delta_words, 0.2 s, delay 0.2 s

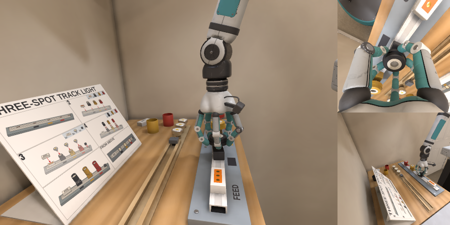R 130 230 521, 0 100 -1, -79 0 61, 50, tips 0 -32 146, 31 -14 146, 25 24 146, -14 29 145, -31 -5 145. Base. Camera 318, -2 25 97, 100 8 0

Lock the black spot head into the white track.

R right 1 up 1 near 1 cw 10 close 15t500537475i454525459m463464460r523455462l548502465 B500500500
